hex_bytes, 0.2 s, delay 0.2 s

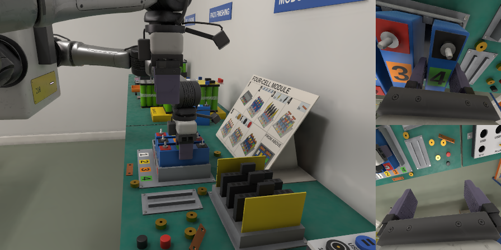R -40 100 501, 0 100 0, 15 0 -99, 94. L -5 328 735, 0 100 0, 20 0 -98, 46. Base. Camera 1164, 1 32 95, 100 -2 0

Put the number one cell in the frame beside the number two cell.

8008008008008008000007FF80075080080080082D800800800
